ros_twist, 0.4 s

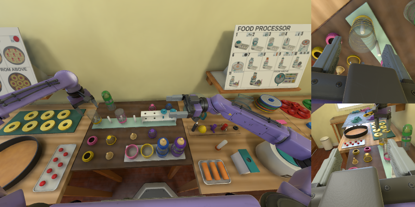R 430 -78 295, -1 100 0, 100 1 0, 85. L 537 380 161, -1 0 -100, 71 -70 0, 76. Base. Camera 130 -3 641, 68 -2 -74, -4 -100 0

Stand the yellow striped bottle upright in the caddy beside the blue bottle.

right_twist: {linear: {x: 0.001, y: 0.001, z: 0.001}, angular: {x: 0.00, y: 0.00, z: 0.00}}
right_gripper: {position: 0.085}
left_twist: {linear: {x: -0.001, y: -0.001, z: -0.018}, angular: {x: 0.00, y: 0.00, z: 0.00}}
left_gripper: {position: 0.076}
cmd_vel: {linear: {x: 0.000, y: 0.000}, angular: {z: 0.000}}
